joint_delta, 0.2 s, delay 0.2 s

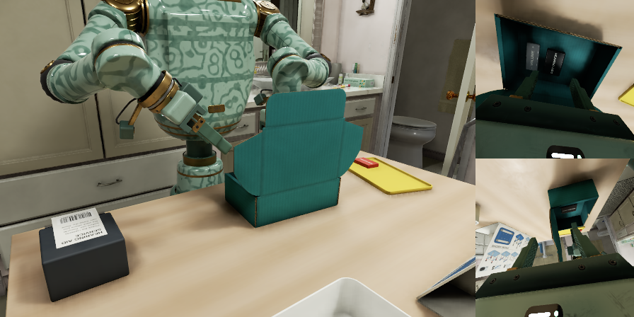R joints 50 38 -33 78 124 -102 -34, 537 -205 209, 5 71 -70, -100 6 -1, 70. L joints 63 6 -69 75 95 -119 97, 483 7 121, 0 0 -100, 8 100 0, 62. Torso joints 388. Base. Camera 1047 -460 372, -81 49 -33, 51 86 0

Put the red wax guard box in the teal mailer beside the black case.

R500500500501500500500500 L483665507674563474524500 B500500500
